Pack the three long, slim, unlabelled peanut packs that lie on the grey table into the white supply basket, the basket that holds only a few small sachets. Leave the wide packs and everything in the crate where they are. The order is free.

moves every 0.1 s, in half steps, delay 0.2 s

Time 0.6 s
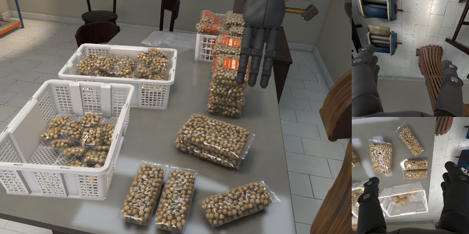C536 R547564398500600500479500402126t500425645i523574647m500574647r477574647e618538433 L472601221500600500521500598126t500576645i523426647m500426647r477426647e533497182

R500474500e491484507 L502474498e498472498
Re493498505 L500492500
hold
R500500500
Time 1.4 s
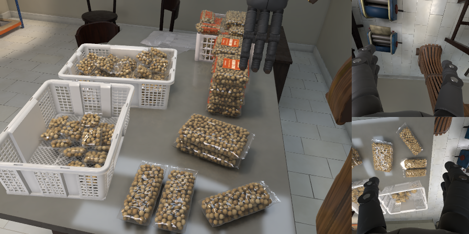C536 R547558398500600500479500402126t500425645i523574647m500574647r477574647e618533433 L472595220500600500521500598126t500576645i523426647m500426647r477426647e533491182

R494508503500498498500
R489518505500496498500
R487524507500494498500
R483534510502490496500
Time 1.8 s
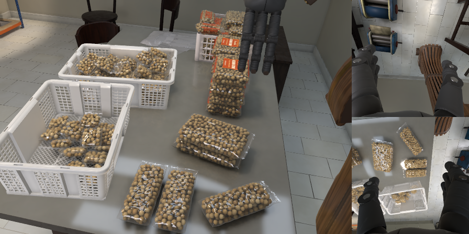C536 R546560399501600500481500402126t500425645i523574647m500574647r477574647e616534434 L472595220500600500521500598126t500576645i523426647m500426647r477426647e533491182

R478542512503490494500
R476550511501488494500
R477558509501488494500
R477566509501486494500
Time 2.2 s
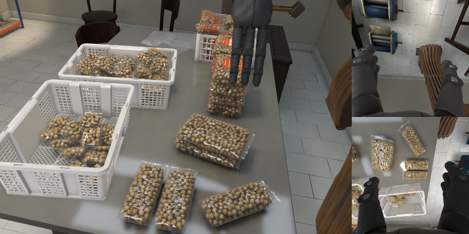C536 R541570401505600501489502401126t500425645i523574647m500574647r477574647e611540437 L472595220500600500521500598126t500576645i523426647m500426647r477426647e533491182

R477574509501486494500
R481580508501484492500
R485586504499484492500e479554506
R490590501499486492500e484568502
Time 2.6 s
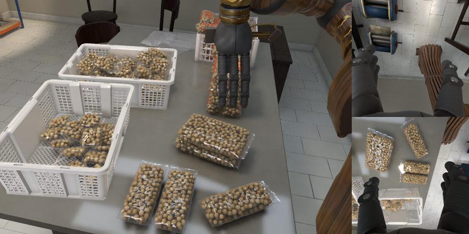C536 R536586403511599502500502400126t500425645i523574647m500574647r477574647e604551439 L472595221500600500521500598126t500576645i523426647m500426647r477426647e533491182

R494592499499486494500e484570498
R500594496499486494500e495572493
R507594493497486494500e501570490
R515592490497486492500
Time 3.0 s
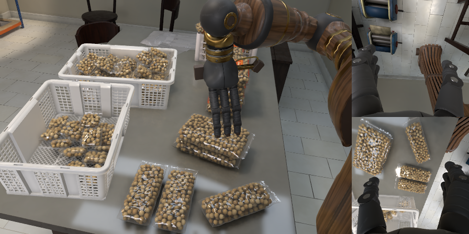C536 R535607403516599502511501401126t500425645i523574647m500574647r477574647e601566439 L472595220500600500521500598126t500576645i523426647m500426647r477426647e533491182

R522590488499488492500
R524586487499490494500
R528580485497492494500
R532574484497492494500
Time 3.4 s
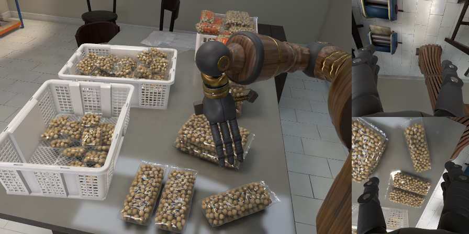C536 R539628401522597502520498402126t500425645i523574647m500574647r477574647e604583435 L472595220500600500521500598126t500576645i523426647m500426647r477426647e533491182

R534566484497492494500
R534558484499494494500
R532550486498496496500
R528542487498496496500
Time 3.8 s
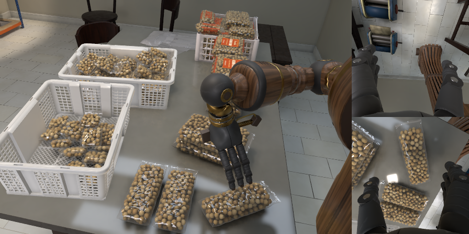C536 R547643397527596501526494403126t500425645i523574647m500574647r477574647e610593430 L472595220500600500521500598126t500576645i523426647m500426647r477426647e533491182

R525532489498496496500
R521524490498498496500
R515516496
R506510497
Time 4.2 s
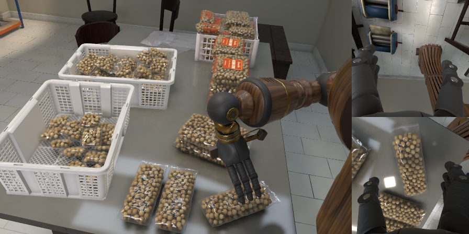C536 R553651395530595501528492404126t500425645i523574647m500574647r477574647e614597427 L472595220500600500521500598126t500576645i523426647m500426647r477426647e533491182

hold
hold
hold
R504524500t500508500i500492500m500492500r500492500
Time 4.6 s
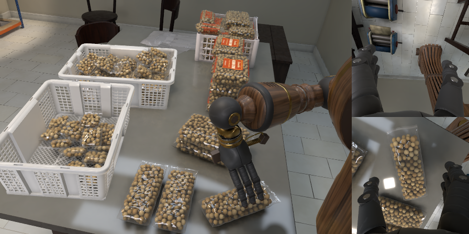C536 R553652394530595501528492404126t500425645i523574647m500574647r477574647e615598426 L472595220500600500521500598126t500576645i523426647m500426647r477426647e533491182

R506552501t500512500i500488500m500488500r500488500
R508576501t500511500i500489500m500489500r500489500
R510586501t500509499i500490499m500490499r500490499
R510572499t500507499i500489499m500489499r500489499
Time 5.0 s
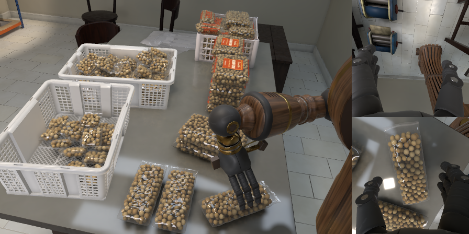C536 R554662395530595500528492404110t500435646i523562647m500562647r477562647e619609417 L472595220500600500521500598126t500576645i523426647m500426647r477426647e533491182

R506550499t500506500i500489500m500489500r500489500 L500500500
R502530498t500506500i500488500m500488500r500488500
R502514500t500507499i500487500m500487500r500487500
R502506502t500509500i500488500m500488500r500488500
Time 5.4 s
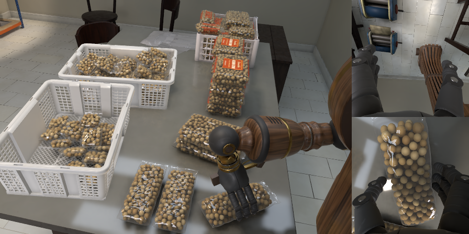C536 R556674394530595501528492404090t500442645i523549647m500550647r477550647e623619406 L472595220500600500521500598126t500576645i523426647m500426647r477426647e533491182

Rt500509500i500489500m500489500r500489500
Rt500510500i500495500m500495500r500495500
Rt500511500i500495500m500495500r500495500
Rt500511500m500496500r500495500
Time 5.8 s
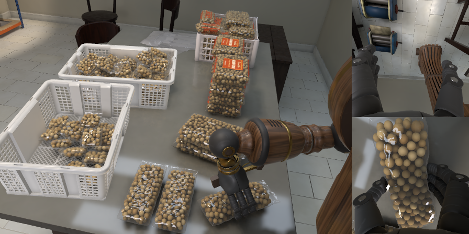C536 R556675394530595501528492404071t500450645i523538647m500539647r477540647e623619406 L472595220500600500521500598126t500576645i523426647m500426647r477426647e533491182

Rt500511500
Rt500503500r500497500
Rt500507499i500494499m500494499r500494499
Rt500510499i500491499m500492499r500492499
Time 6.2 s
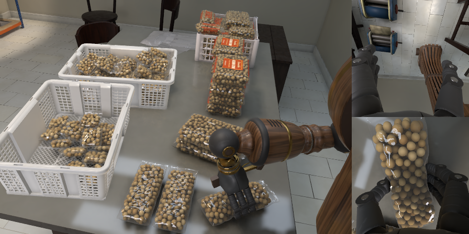C536 R556675394530595501528492404062t500457645i523537647m500537647r477538647e623619406 L472595220500600500521500598126t500576645i523426647m500426647r477426647e533491182

hold
Rt500511499i500492500m500493500r500492500
Ri500493500m500493500r500492500
Rt500507499
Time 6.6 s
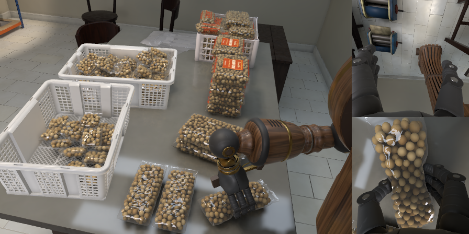C536 R556675394530595501528492404052t500462645i523531646m500532646r477533646e623619406 L472595220500600500521500598126t500576645i523426647m500426647r477426647e533491182

Rt500504500
Rt500503500
Rt500502500r500497500
Rt500502500m500498500
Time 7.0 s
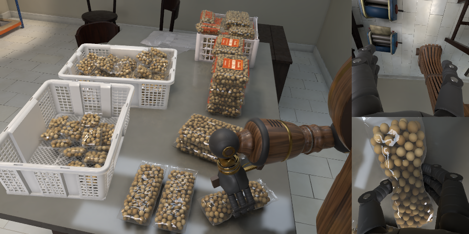C536 R556675394530595501528492404047t500464645i523528647m500528646r477529646e623619406 L472595220500600500521500598126t500576645i523426647m500426647r477426647e533491182

Rt500502500i500498500r500498500
Rt500501500
hold
Rm500499500r500498500
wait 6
Rt500501500
hold
hold
hold
R500490500
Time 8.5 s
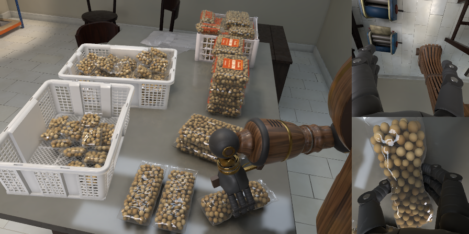C536 R556675394530595501528492404050t500461645i523528647m500529647r477530647e623619406 L472595220500600500521500598126t500576645i523426647m500426647r477426647e533491182

R500478500t500505499i500497499m500497499r500497499
R500462500t500507499i500496499m500496499r500496499
R498446500500496500500
R484432500496486503500t500507499
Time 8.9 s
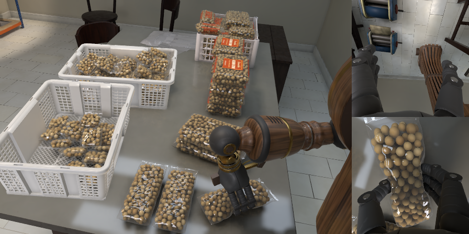C536 R556671394530595501528492404048t500462645i523527647m500528646r477529647e622615410 L472595220500600500521500598126t500576645i523426647m500426647r477426647e533491182

R470428500493474507500
R462438501491468511500r500497500
R459454503491468511500i500497499
R457462507493466511500r500496499
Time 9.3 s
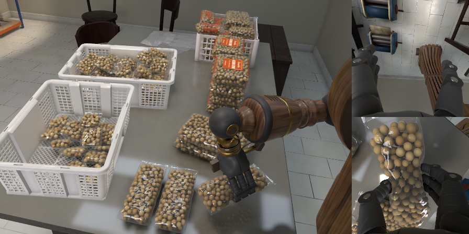C536 R550657395525597501544490411045t500464645i523527646m500527646r477528647e616604422 L472595220500600500521500598126t500576645i523426647m500426647r477426647e533491182

R455466507493466511500
R453468508493466511500t500505499i500497500m500497500
R452470510494466513500
R450470514496466514500
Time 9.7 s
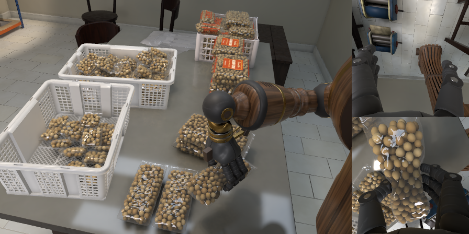C536 R540649396517599501566490426044t500464645i523526646m500526646r477527646e610604424 L472595220500600500521500598126t500576645i523426647m500426647r477426647e533491182

R448470516497466512500r500497500
R448472516496466514500t500505500
R447472518498466514500i500497499
R445470522500466514500t500505499m500497499
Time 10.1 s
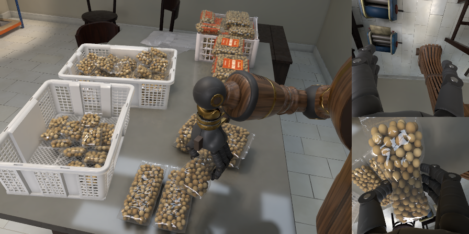C536 R528643400506600501584495446043t500465645i523526647m500526647r477527647e604605424 L472595220500600500521500598126t500576645i523426647m500426647r477426647e533491182

R445470522500466514500t500506499i500496499r500496499
R445470522500466514500
R445470522500466514500
R445470522502466514500
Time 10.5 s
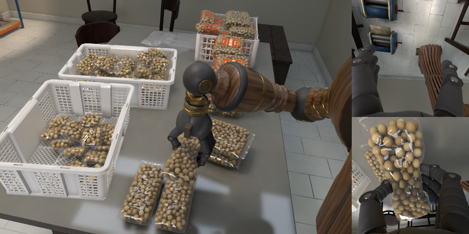C536 R516636405496600501595504470041t500466645i523525646m500525646r477527647e596608423 L472595220500600500521500598126t500576645i523426647m500426647r477426647e533491182

R447470522504466515500
R447470520504466515500
R445472520504466515500
R445472520507466513500
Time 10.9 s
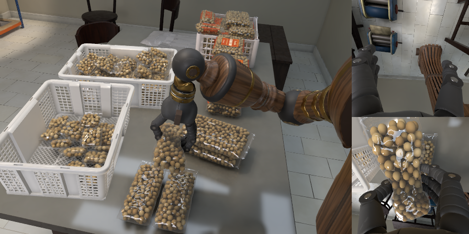C536 R503630410486599500599514496041t500466645i523525646m500525646r477526647e588610422 L472595220500600500521500598126t500576645i523426647m500426647r477426647e533491182

R445474520508466513500
R444478517507466513500
R444480517507466511500
R442484517509466511500
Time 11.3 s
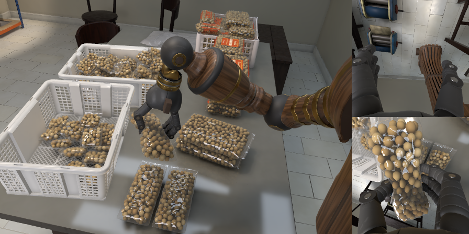C536 R491625414476597500595523523041t500466645i523525646m500525646r477526647e578613418 L472595220500600500521500598126t500576645i523426647m500426647r477426647e533491182

R438490515511466511500
R434496512511466509500m500497500
R432502512511466509500
R430508510511466507500
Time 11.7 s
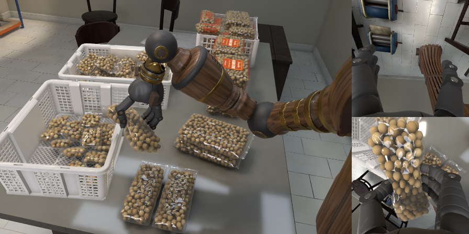C536 R477623418470595499583527548041t500466645i523525646m500525646r477526647e565615412 L472595221500600500521500598126t500576645i523426647m500426647r477426647e533491182

R428514510513466508500
R425520507513466508500
R425526507513466506500
R425530507513466506500
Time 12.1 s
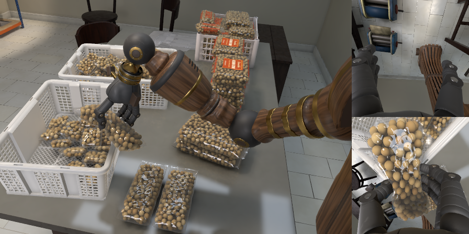C536 R460626420465594498566526571040t500466645i523525646m500524646r477526647e552616403 L472595220500600500521500598126t500576645i523426647m500426647r477426647e533491182

R423532507513466506500
R423534505513466506500
R425538505513466506500
R425544507513466508500
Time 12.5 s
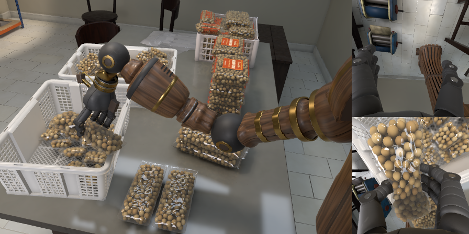C536 R443634421463593498544520588040t500466645i523525646m500524646r477526646e539612395 L472595220500600500521500598126t500576645i523426647m500426647r477426647e533491182

R427550507513468508500
R439560507511472505500
R451566506509478505500
R469572504507486505500
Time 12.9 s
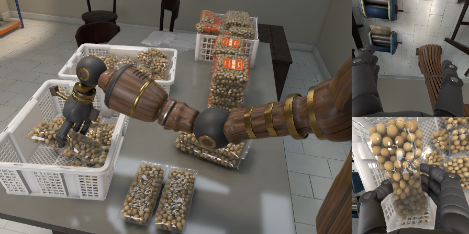C536 R427646422461592496520513597040t500466645i523524646m500524646r477526646e528604390 L472595220500600500521500598126t500576645i523426647m500426647r477426647e533491182

R490572501
R502562500
R500546500
R498530500
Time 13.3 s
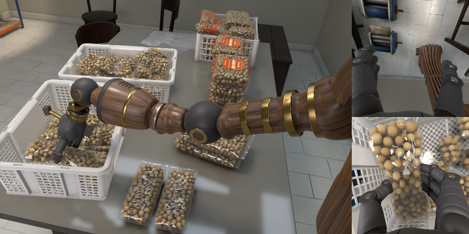C536 R423661423459591497514510599040t500466645i523524646m500524646r477526646e524600389 L472595221500600500521500598126t500576645i523426647m500426647r477426647e533491182

R500520500r500497500
R502512500
hold
Rt500505499i500496499
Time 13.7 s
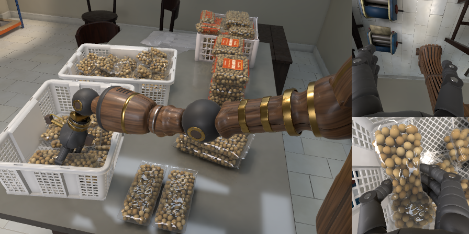C536 R423666423459591497514510599040t500466645i523525646m500524646r477525646e523598388 L471595220500600500520500598126t500576645i523426647m500426647r477426647e533491182

R504498502
hold
hold
R500498500
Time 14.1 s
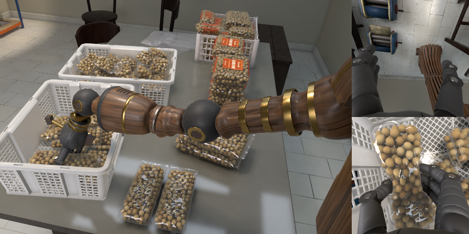C536 R423666423459591497514510599040t500467645i523525646m500524646r477525647e523599388 L472595220500600500521500598126t500576645i523426647m500426647r477426647e533491182

R500498500500500502500
hold
hold
hold
hold
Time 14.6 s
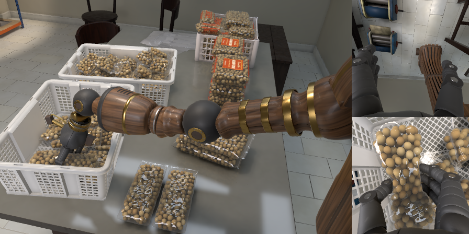C536 R423666423459591497514510599040t500467645i523524646m500524646r477525647e523599388 L472595220500600500521500598126t500576645i523426647m500426647r477426647e533491182

R502498498
R502496498 L504498498
L502498500
R500500502 L496500503
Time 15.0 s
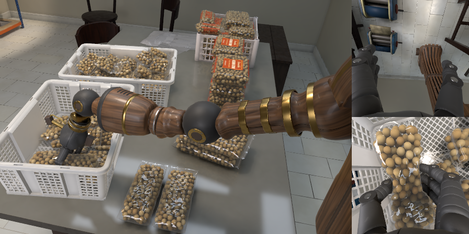C536 R423666422459591497514510599040t500467645i523524646m500524646r477525647e523600388 L472595220500600500520500598126t500576645i523426647m500426647r477426647e534491182

L496500503
R502500502
hold
hold
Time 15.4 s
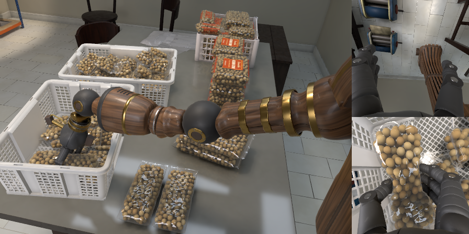C536 R423666423459591497514510599040t500467645i523524646m500524646r477525647e523599388 L471595221500600500521500598126t500576645i523426647m500426647r477426647e533490183

hold
R498500498
hold
hold
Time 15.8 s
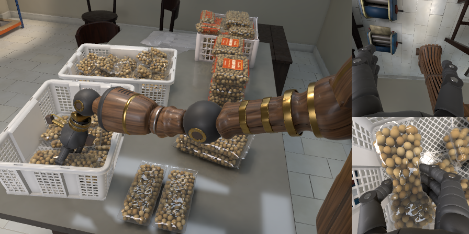C536 R423666423459591497514510599040t500467645i523524646m500524646r477525647e523599388 L472595221500600500521500598126t500576645i523426647m500426647r477426647e533491182

hold
R502496500 L502498498
hold
hold
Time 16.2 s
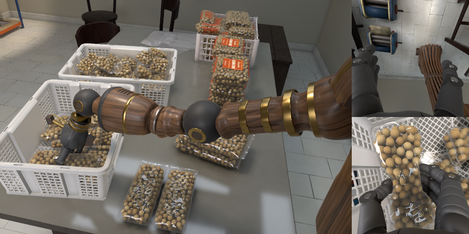C536 R423666423459591497514510599039t500467645i523524646m500524646r477525647e524599388 L472595221500600500521500598126t500576645i523426647m500426647r477426647e533491182

L500500498
hold
hold
hold
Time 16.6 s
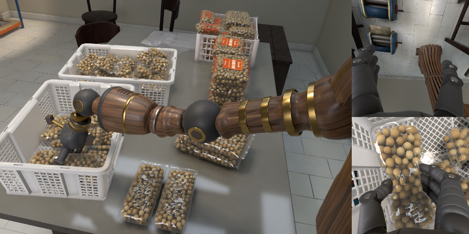C536 R423666423459591497514510599039t500467645i523524646m500524646r477525647e523599388 L471595220500600500520500598126t500576645i523426647m500426647r477426647e533491182

R502498500
hold
R502500502
hold
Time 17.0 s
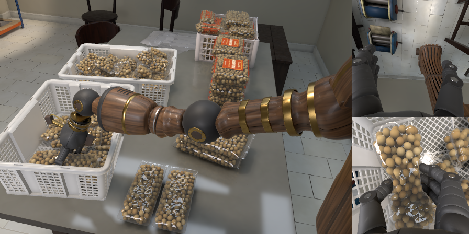C536 R423666423459591497514510599039t500467645i523524646m500524646r477525647e523599388 L472595220500600500521500598126t500576645i523426647m500426647r477426647e533491182

hold
R502498498t500501500i500502500m500503500r500502500
R504496498t500492501i500513501m500514501r500513501 L504498498
R500496500t500485500i500521500m500522500r500521500 L500498500
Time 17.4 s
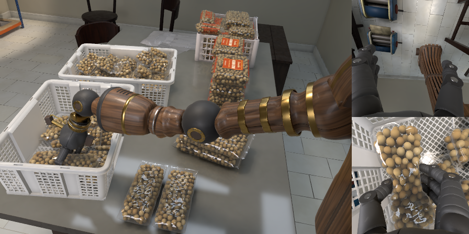C536 R423666423459591497514510599040t500467645i523525647m500525646r477526647e523600388 L472595220500600500520500598126t500576645i523426647m500426647r477426647e534491182

R500500504t500485500i500520500m500520500r500520500 L496500503
Rt500488499i500513499r500513499
Rt500492499r500505499
Rt500494500
